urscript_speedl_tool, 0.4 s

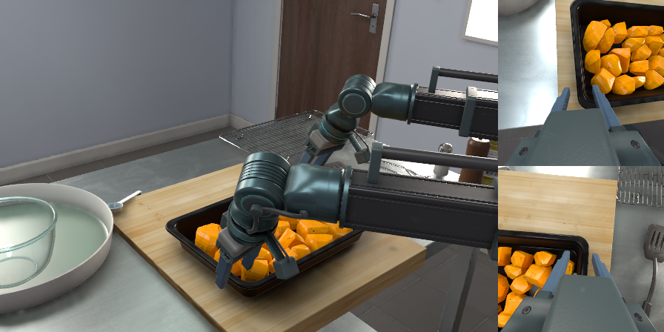R 135 519 1031, -34 89 30, 75 6 66, 44. L -5 519 689, -14 89 44, 74 -20 64, 44. Camera 599, 1 43 90, 100 -3 0

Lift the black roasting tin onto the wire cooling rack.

speedl(in_tool([-0.012, 0.001, 0.024, 0.00, 0.01, 0.00]), a=5) # right
rq_move(115) # right
speedl(in_tool([-0.012, -0.006, 0.026, 0.00, 0.01, 0.00]), a=5) # left
rq_move(115) # left
